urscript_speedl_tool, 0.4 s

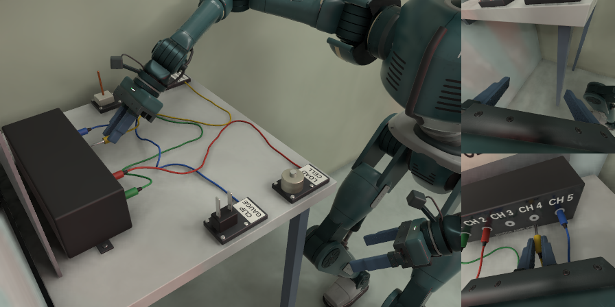R -261 539 738, -61 65 -46, -59 1 80, 14. L 256 676 529, -79 57 21, 48 36 80, 110. Base. Camera 1452, -1 63 78, 100 1 0

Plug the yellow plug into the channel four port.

speedl(in_tool([0.027, -0.002, 0.033, -0.02, -0.02, 0.00]), a=5) # right
rq_move(254) # right
speedl(in_tool([0.000, 0.000, 0.000, 0.00, 0.00, 0.00]), a=5) # left
rq_move(0) # left
set_base([0.000, 0.000, 0.000])
